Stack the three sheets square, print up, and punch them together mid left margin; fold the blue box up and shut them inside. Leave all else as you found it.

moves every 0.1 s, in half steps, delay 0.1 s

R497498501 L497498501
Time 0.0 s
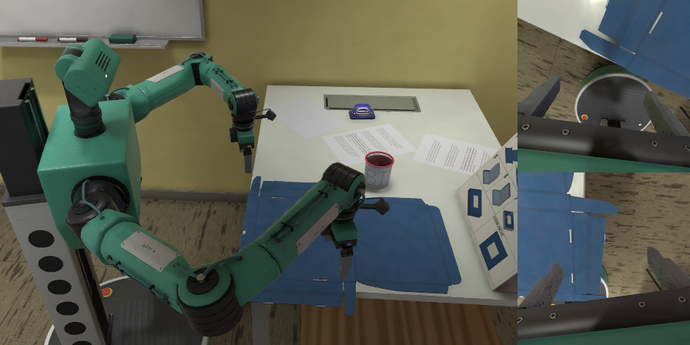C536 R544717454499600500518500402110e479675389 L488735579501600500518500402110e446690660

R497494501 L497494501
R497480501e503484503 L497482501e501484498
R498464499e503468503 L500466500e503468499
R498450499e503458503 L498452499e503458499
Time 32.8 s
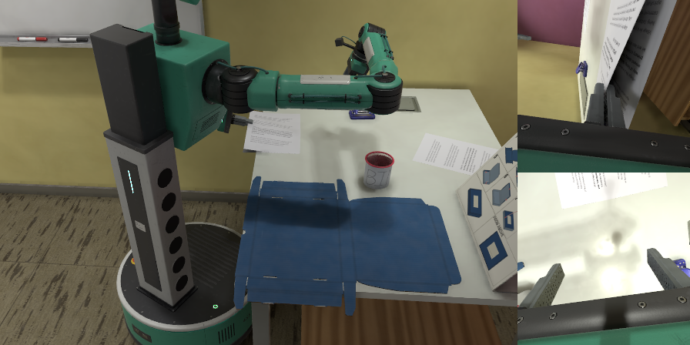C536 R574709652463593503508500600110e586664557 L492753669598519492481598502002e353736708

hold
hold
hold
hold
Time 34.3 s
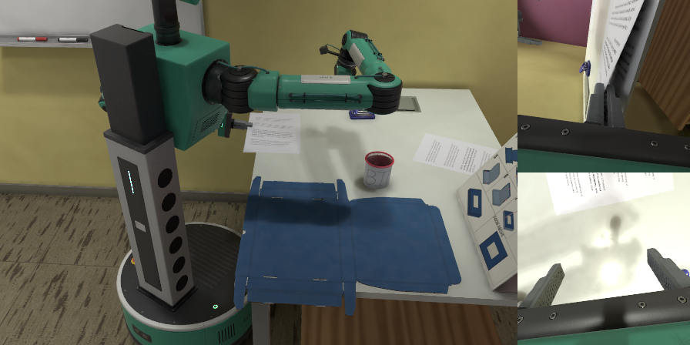C536 R562719655472596502508500600110e586666560 L491755669599514493486599501002e349741700

R412568525499500480500
R411570525499500480500
R412568525499500480500
R413570524499498480500e492518596
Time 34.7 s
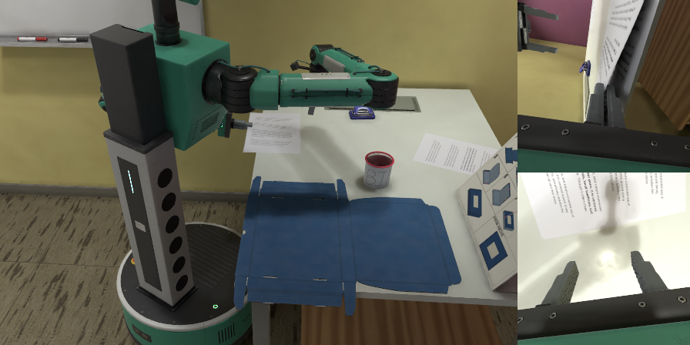C536 R544734660486599501507500600070e587669573 L491755669599514493486599501002e349741701

R418574523499498480500e485524602
R431584516499500487500
R447590509500500494500
R471566502
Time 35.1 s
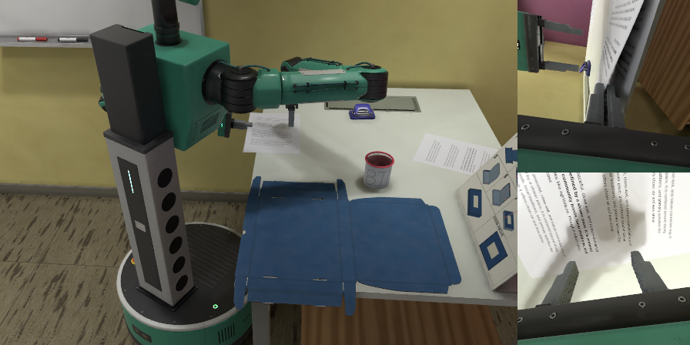C536 R528750665499600500506500600070e584675593 L491755670599514493486599501002e349741701

R490534498 L499498497
R500514500
R501512498
R500506500
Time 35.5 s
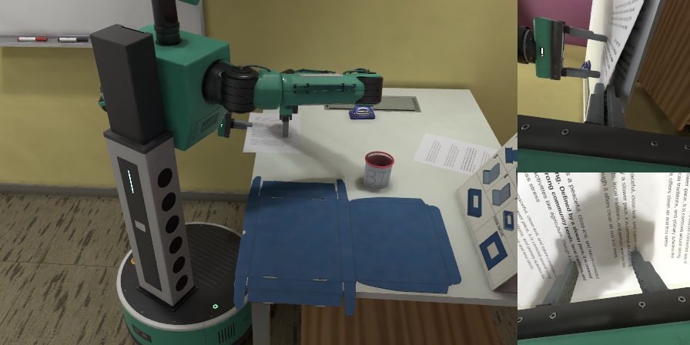C536 R524760665500600500506500600070e583681597 L491755669599514493486599501002e349741701

L500498500501500498510
L498494499
L499492497500500500503
hold
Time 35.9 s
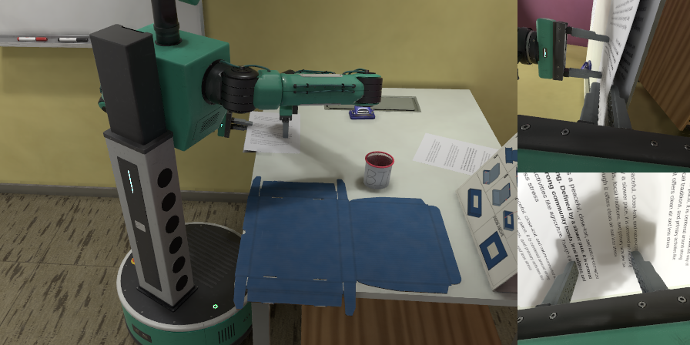C536 R524761665500600500506500600070e583681597 L491755669599514493486599501012e349741700

L496496499
L478496502
L460496503
L449496503
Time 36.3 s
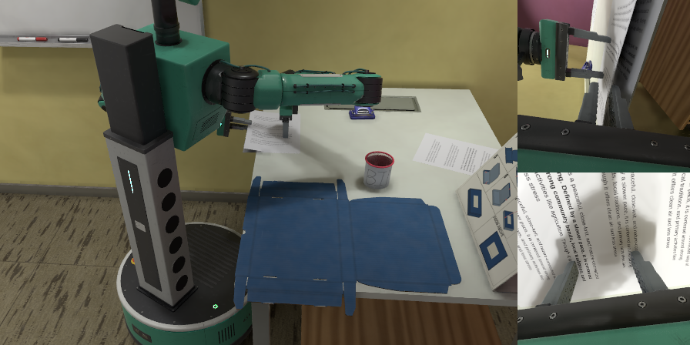C536 R524761665500600500506500600070e583681597 L489754670599514493486599501015e348740701

L452498502500500500535
L467508497
L485516494501498503500
L494522493500498504500
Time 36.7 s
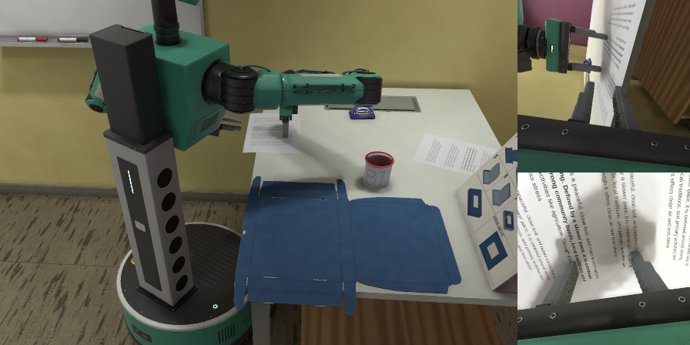C536 R524761665500600500506500600070e583681597 L480754670599514492486599501036e337737697

L499522493500498504500
L520516493
L543508494
L556504494
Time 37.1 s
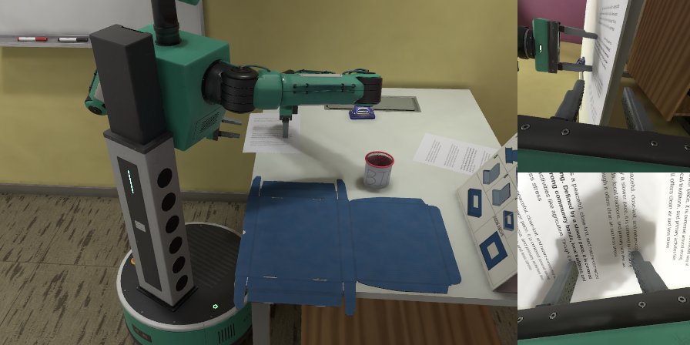C536 R524761665500600500506500600070e583681597 L481759669598517494483599501050e339739695

L553500495
L534498496
hold
hold
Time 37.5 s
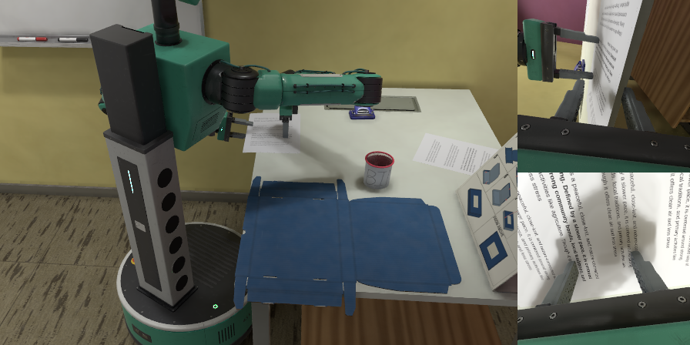C536 R524761665500600500506500600070e583681597 L491759668598517494483599501050e350743699

L498498499500500500460
L498498499500500500460
L498498499500500500465
hold
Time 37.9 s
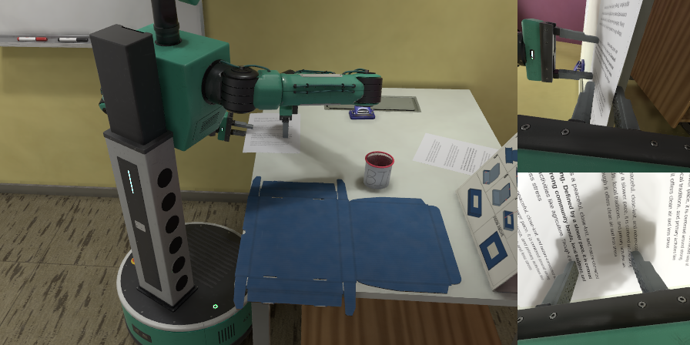C536 R524761665500600500506500600070e583681597 L491759668598517494483599501014e350742699

L500500500
hold
hold
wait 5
R501464498 L504470500501500507500
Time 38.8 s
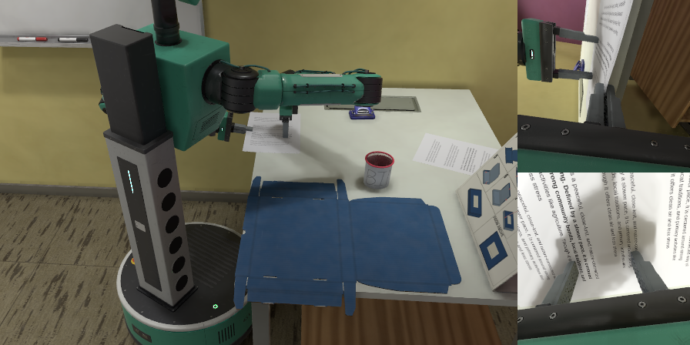C536 R524761665500600500506500600070e583681597 L491759668598517494483599501002e350742699

R508430497 L509440499502500516500
R544436492e514458460 L512430498503500531500e579420615
R585466482 L516434498503502542500e603414610
R608480476 L524434494504502549500
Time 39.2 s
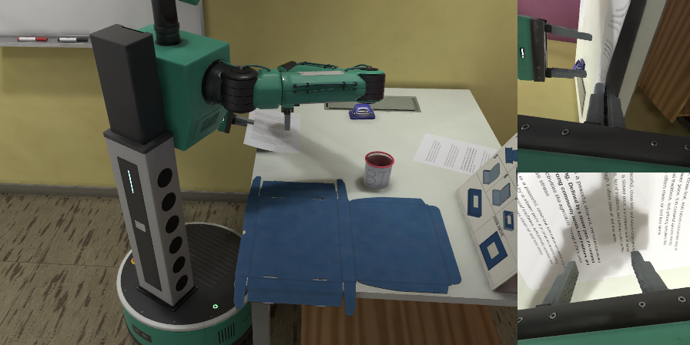C536 R528751665500600500506500600070e584675593 L493750668596528495473596501002e359733714

R611482475 L529434492503502551500
R609482475 L533434494503502551500
R608482476499502497500 L535438494503502551500
R608482476e502484447 L536444495503500551500
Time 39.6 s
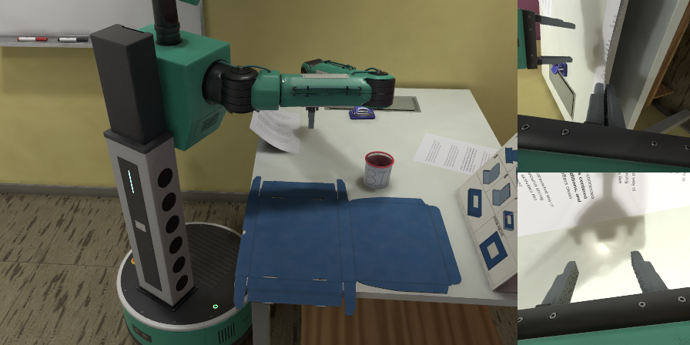C536 R551747660499600500506500600070e587672576 L499737668581559495441581503002e387714732

R608482476e500484457 L539446494503500551500
R607482476 L546448492502500548500
R607482476 L552450493502500548500
R608480478 L557454492502500548500
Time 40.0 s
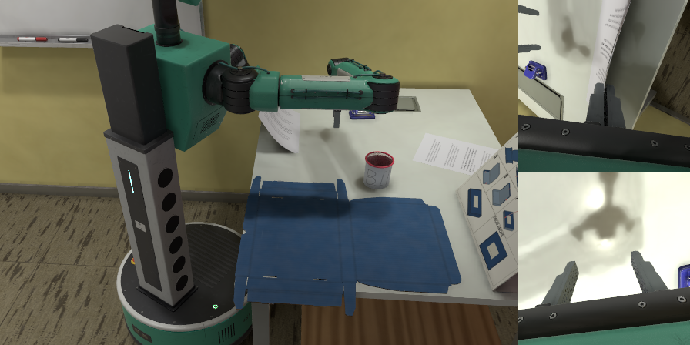C536 R574744656500600500507500600070e587669565 L508726667555584497417555505002e415693735

R608480478 L559456493502500548500
R608482478499500493500e500492489 L559454493503500546500e607420448
R610482477500500485500e500488496 L556446494503500542500e598414442
R610480477499500480500 L539430494502500538500
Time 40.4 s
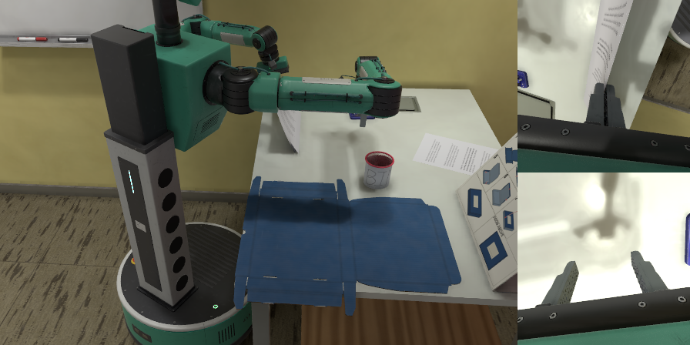C536 R597741651501600500507500600070e586668560 L521717666522597499403522506002e440676726

R609480475497502480500 L517424500503500531500
R610480477497500481500 L483444532502500518500
R610480477498500482500 L452476567
R610480479499500480500 L433494587
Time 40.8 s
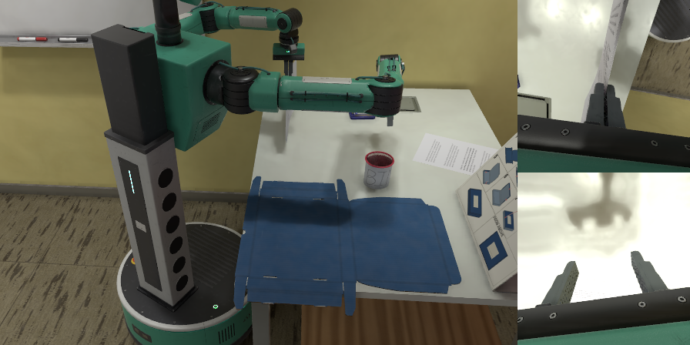C536 R621737647513599499507500600070e586667559 L525703668500600500400500506002e450664719

R610478479497500480500e502496516 L431496587500502500500
R610480477497500480500e503492525 L435496582e423496547
R613480476499502480500e503496529 L435496582e415486546
R611480475499502480500e502502533 L434496584e415492541
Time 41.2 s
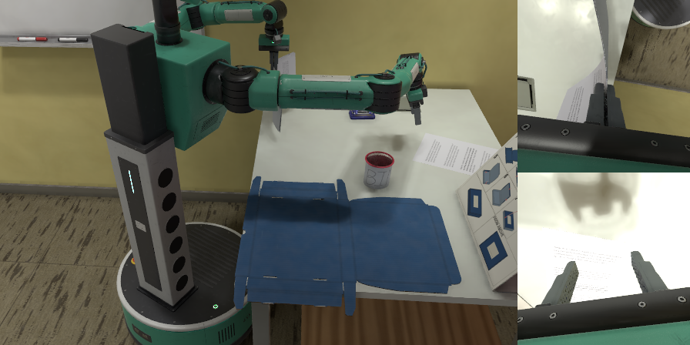C536 R645734642526597498507500600070e586666561 L512702686500600500400500507002e433664731

R602480480499500480500e502504539 L434494586e414500537
R563486487499500487500 L434496584e416506531
R523494496 L437496576500502500500e421502525
Re501502507 L459496548e449502514
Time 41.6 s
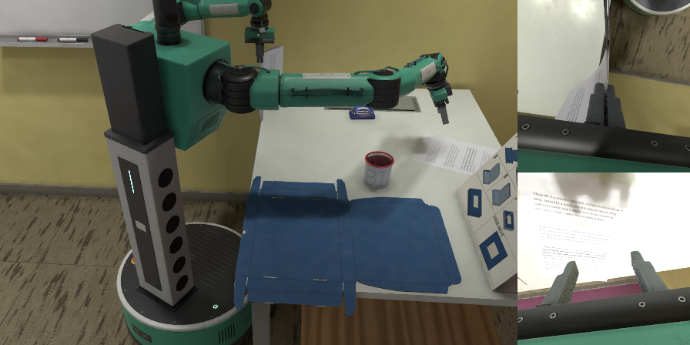C536 R665731638536593497508500600070e587666567 L498702703500600500400500507002e415663739

hold
L498496499
hold
hold
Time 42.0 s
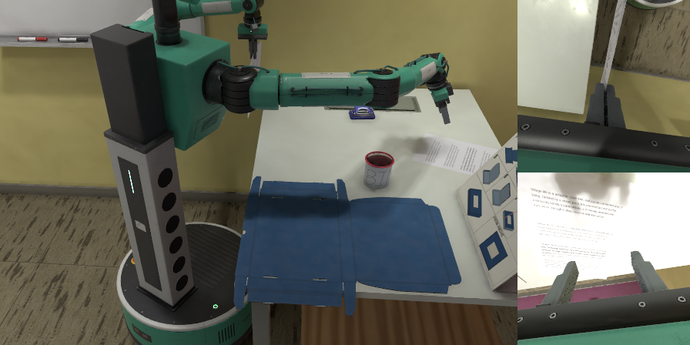C536 R666731638537593497508500600070e587666567 L493701709500600500400500508002e408663740

hold
R496494500 L496498500
R495494502 L496498500
L496498500
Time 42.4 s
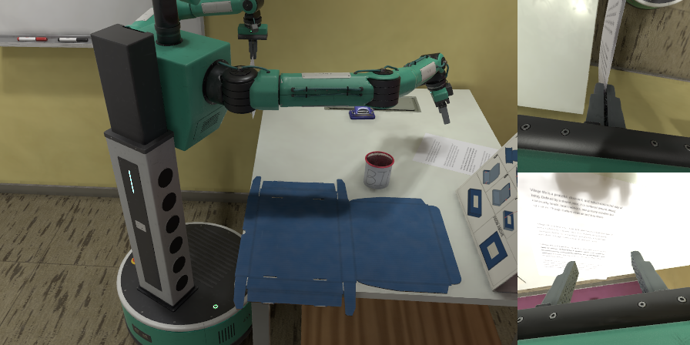C536 R666731639537593497508500600070e587666567 L493701709500600500400500508002e408663740

hold
hold
hold
hold
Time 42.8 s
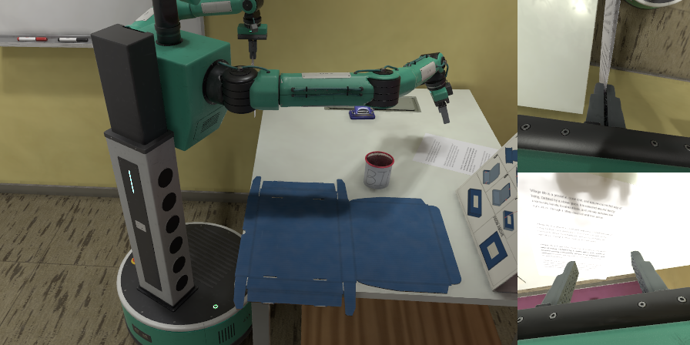C536 R665730639537593497508500600070e587666567 L493701709500600500400500508002e408663741

hold
hold
hold
hold
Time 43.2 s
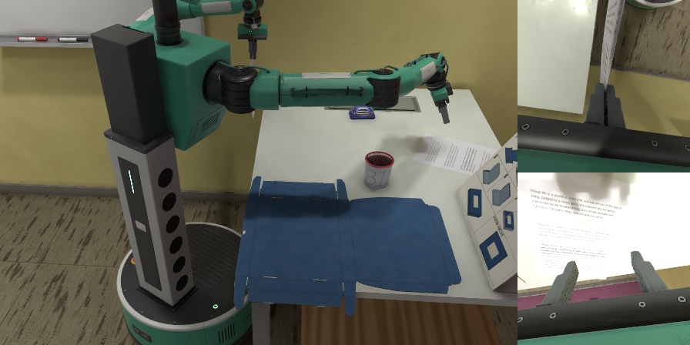C536 R665730639537593497508500600070e587666567 L493701709500600500400500508002e408663741

hold
hold
hold
R492530499501500503515
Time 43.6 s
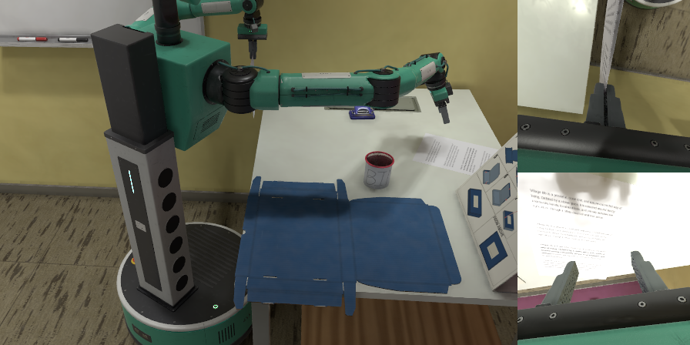C536 R665731639537593497508500600070e587666567 L493701709500600500400500508002e408663741

R487564499500500506500
R486584499499500508500
R489582500501500507500
R492582499
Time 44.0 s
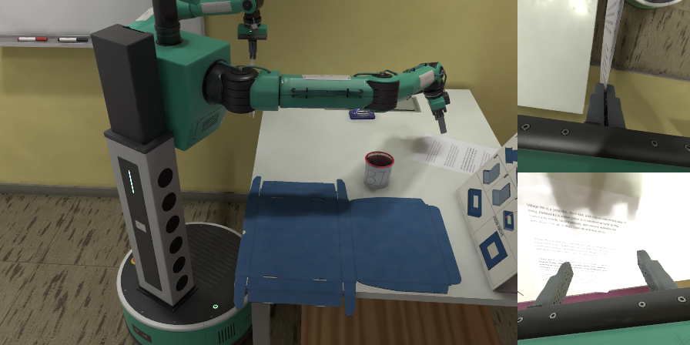C536 R664742639533594497508500600085e587670569 L493701709500600500400500508002e408663741

R494576498
R496554500
R498528499
R496514499e502504518
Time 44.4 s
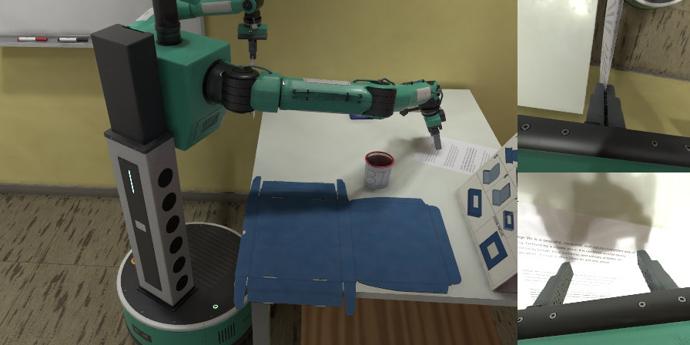C536 R663758639532595498508500600085e586677572 L493701709500600500400500508002e408663741

R496512499e500506515
Re498506510
hold
R498504499
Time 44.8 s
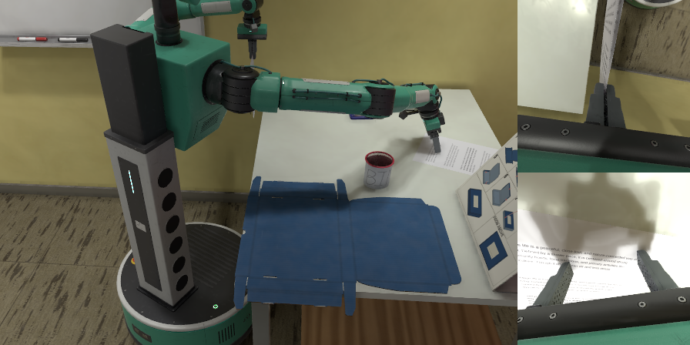C536 R663760639532595498508500600085e586678573 L493701709500600500400500508002e408663741

hold
hold
hold
hold
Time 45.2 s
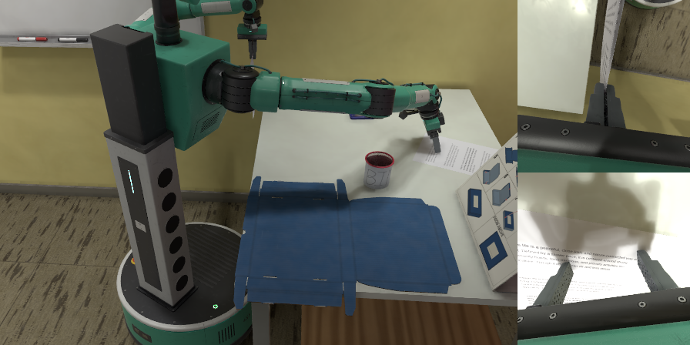C536 R663760639532595498508500600085e586678573 L493701709500600500400500508002e408663740

R465502507500498504500
R431502516500498506500
R413502519501498507500
R411502518501498509500
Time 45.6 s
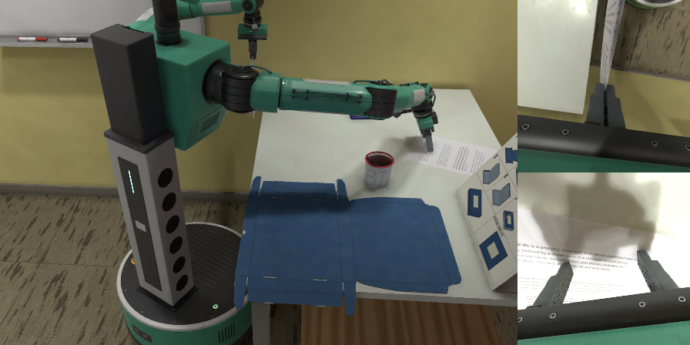C536 R654760641530596498508500600085e586677570 L493701709500600500400500508002e408663740

R411502518500498511500e500494485
R409502518501496509500e501490487
R410502516501496509500
R411502514500494511500
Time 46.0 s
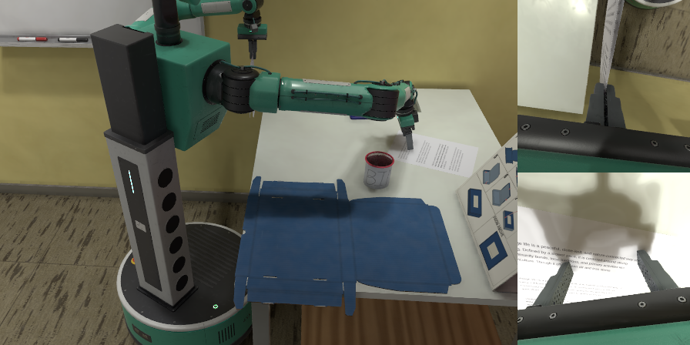C536 R636760644524597499505500600085e587675565 L493701710500600500400500508002e408663740

R410502516500494511500
R410502516501496509500
R411502518501496509500
R410502520500498511500
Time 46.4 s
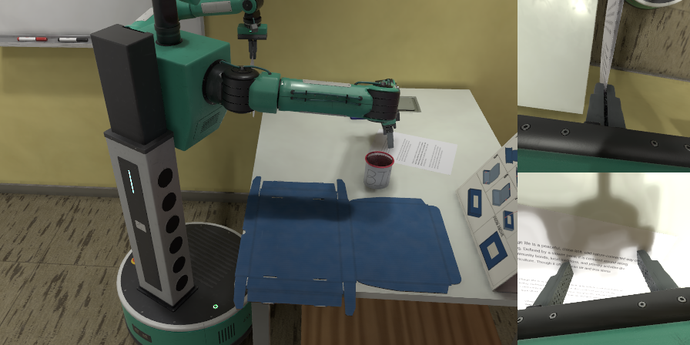C536 R619760648518598500502500600085e586674562 L493701709500600500400500508002e408663740

R411504523500500511500e502500518
R411504525501500509500e502498518
R412504527501502509500
R414504528500504511500
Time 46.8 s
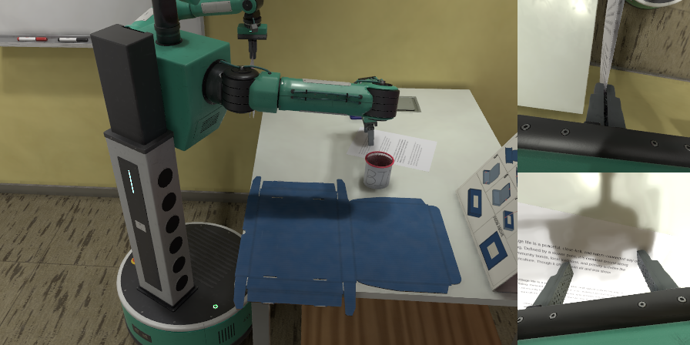C536 R601761652512599500501500600085e586674564 L493701709500600500400500508002e408663740

R414504532502506512500
R416504533503510510500
R416504538501512509500e500506543
R417504540501514509500
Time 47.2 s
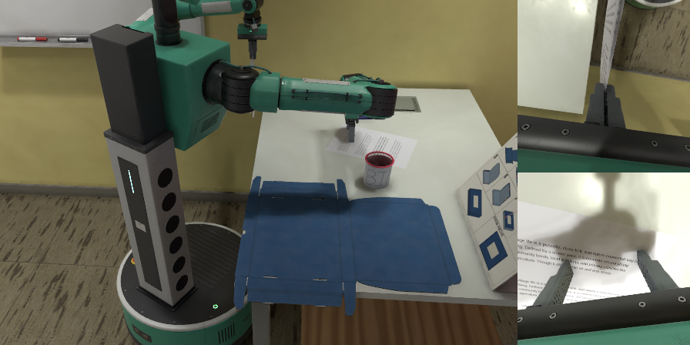C536 R584761659505600499507500600085e587676569 L493701709500600500400500508002e408663740

R418504543503518508500
R419504541502522505500
R420504544503526503500
R424504545502528501500e492514557
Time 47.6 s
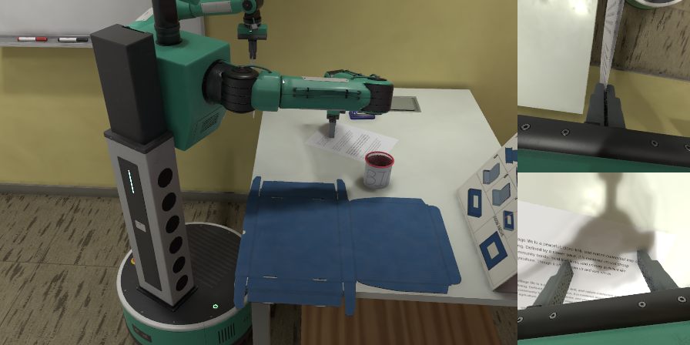C536 R568761667501600499520501598085e586677579 L493701709500600500400500508002e408663740

R424504545502534501500e490510563
R424504545502540501500e487512564
R425504541502542501500e486518557
R430504537503544499500e484518556
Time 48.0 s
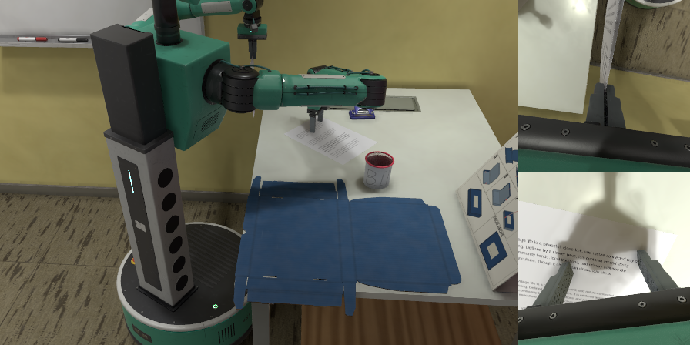C536 R553761677500600499544501590085e584679591 L493701709500600500400500508002e408663740

R434504532503544499500e484516552
R438504527502544501500e483516547
R439504523502544501500e484518541
R441504519503544499500e484516539
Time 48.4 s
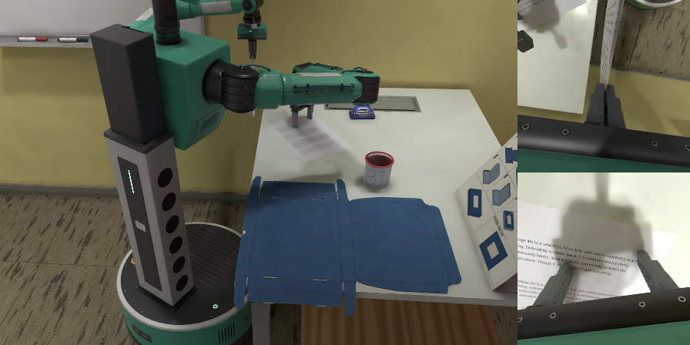C536 R540761683500600499570501572085e581682601 L493701710500600500400500508002e408663740

R440504515503544499500
R437504513501544498500
R431504511500544500500
R433504512502542501500
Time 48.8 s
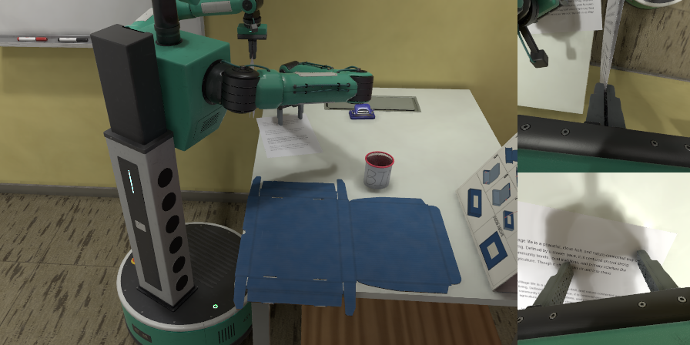C536 R527761686500600499588500547085e578684609 L493701709500600500400500508002e408663740

R454504508503528499500
hold
hold
hold
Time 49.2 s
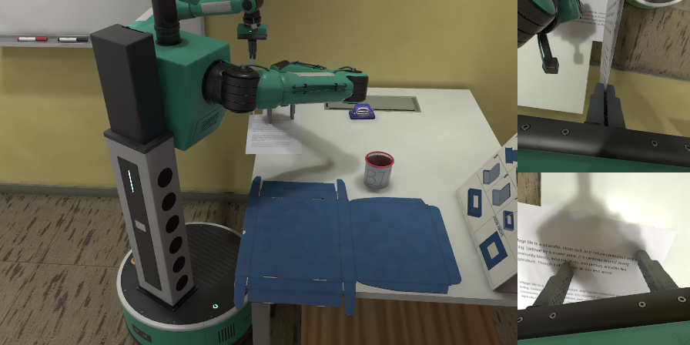C536 R520761688500600500595500532085e575687614 L493701710500600500400500508002e408663740

R501464498
R504426495500496500525e511460494
R532412478505480504500e529450454
R565422455509460510500e543456407
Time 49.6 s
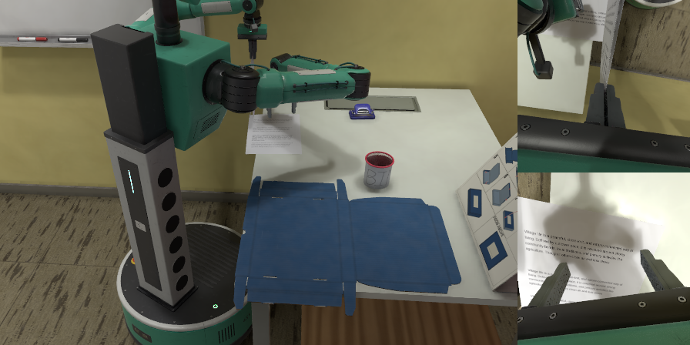C536 R521751687499600500594501535104e576683613 L493701710500600500400500508002e408663740

R585430443512450513500
R586432442512448513500
R583432443510448513500
R583432443510446513500
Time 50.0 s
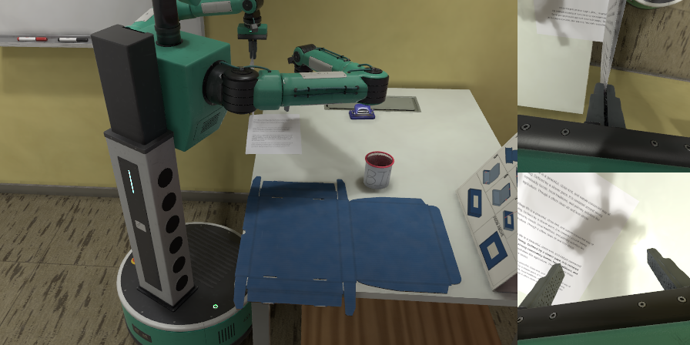C536 R538737676488599507576505565110e585675591 L493701709500600500400500508002e408663740

R582432444509446514500
R583432443509448514500e503482417
R583432443512448513500e499480426
R582432440512446513500e497480436
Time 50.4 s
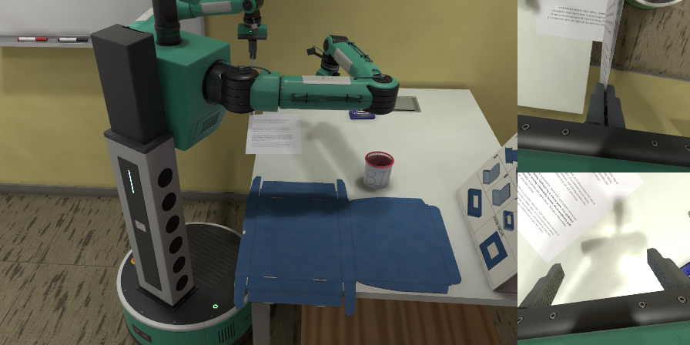C536 R556722664475596507545505589110e587671570 L493701710500600500400500508002e408663740

R580432439510446513500
R576436444508450512500
R548458465505470509500
R515484489503488503500
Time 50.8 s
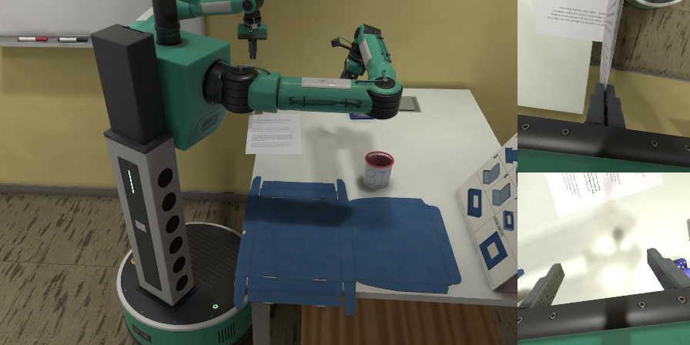C536 R573709652463593504510500600110e586668558 L493701709500600500400500508002e408663740

hold
R496498500
R496498499
hold
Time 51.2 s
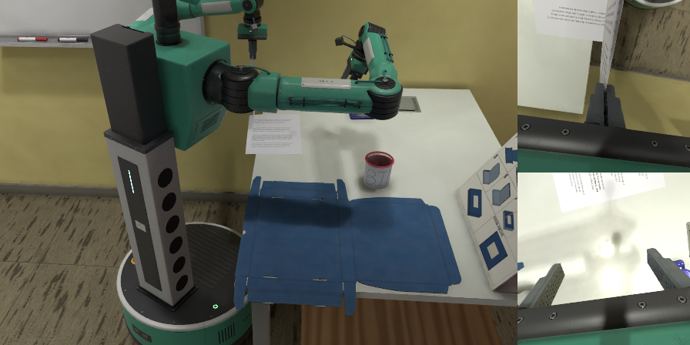C536 R574708652462593503508500600110e586668557 L493701710500600500400500508002e408663741

R498500499
R499500497
R499500497
hold
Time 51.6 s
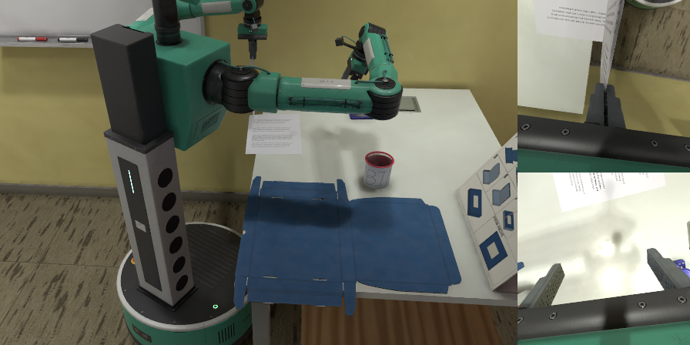C536 R574709652462593503508500600110e586668557 L493701709500600500400500508002e408663740

hold
L526500474500498500500
L554500446
L569502429500498500500
L569500430
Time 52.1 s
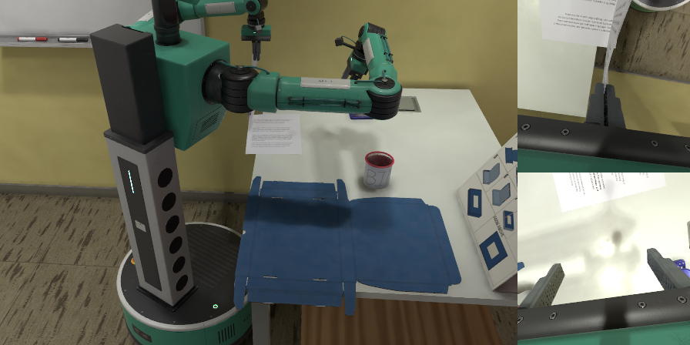C536 R574709652463593503508500600110e586668557 L499702704500600500400500507002e415663738

L565502433
L564500435501498498500e581492459
L567502434e578492456
R496498499 L568500432501498498500e575494452
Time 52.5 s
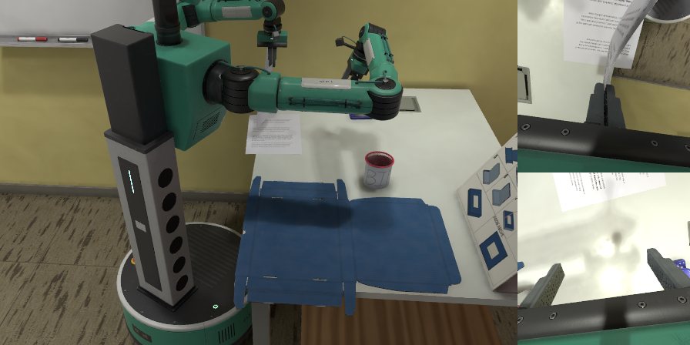C536 R574709652462593503508500600110e586668557 L514702690500600500400500506002e433662731

L568502432500498500500e578498445
L567500434500496500500e575498442
L565502433e572496438
L564504435499498497500
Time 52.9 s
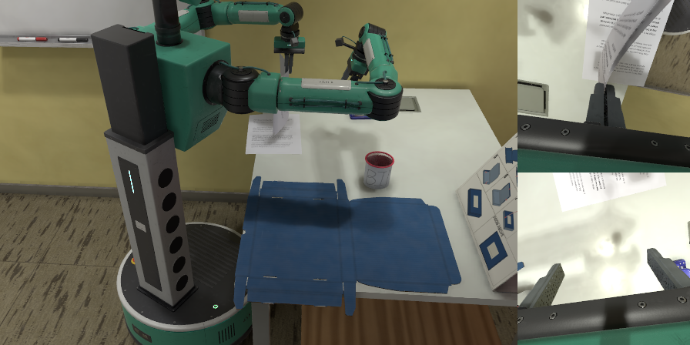C536 R574709652462593503508500600110e586668557 L529703677499600500400499504002e449661720

L565514444
L562526458
L539534477
L512534492
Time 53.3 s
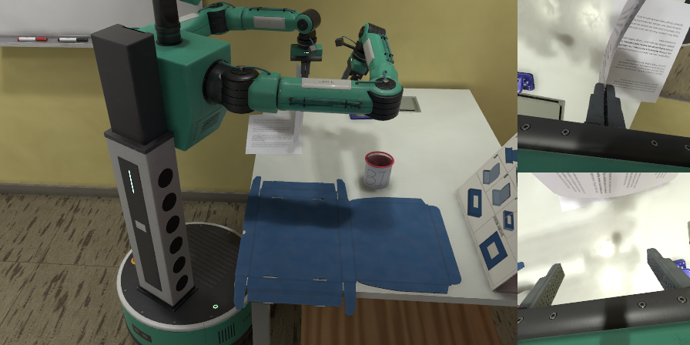C536 R574709652462593503508500600110e586668557 L543706665499600500400499503002e462662707

L491530501500498494500
L480526503500498489500
L455522504500500478500
L430516502500500468500
